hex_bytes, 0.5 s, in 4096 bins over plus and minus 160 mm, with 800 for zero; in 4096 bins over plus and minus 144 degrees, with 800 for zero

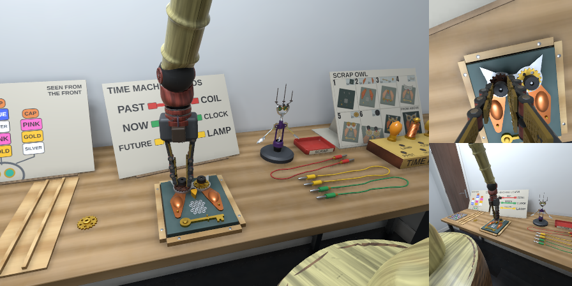R -85 400 591, 0 100 0, 100 0 10, 23. Base. Camera 463, 0 45 89, 100 -1 0

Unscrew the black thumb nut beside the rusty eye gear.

8008008008028017FFB4A800800800
